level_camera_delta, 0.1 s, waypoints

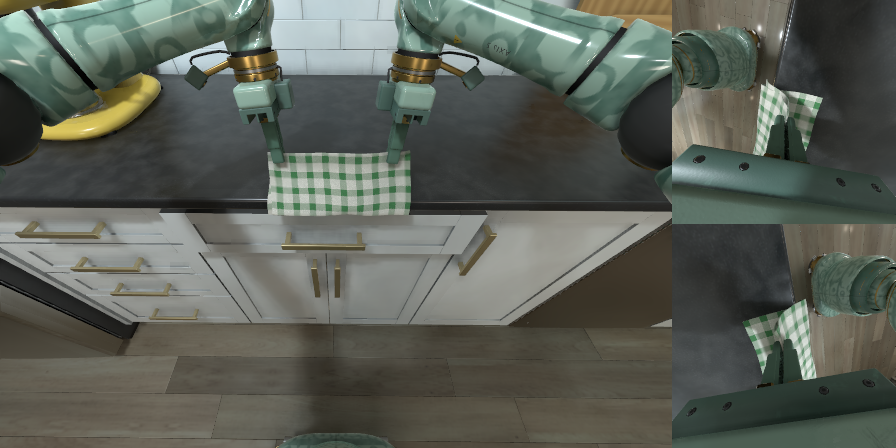R 102 270 386, -9 98 -17, 0 -17 -99, 2. L -103 267 385, 10 98 -17, 0 17 98, 2. Base. Head 0 50. Camera 505, 0 77 64, 100 0 0

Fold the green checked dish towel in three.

R500511511501500500498 L500516511501500501498 B499500500 E500498
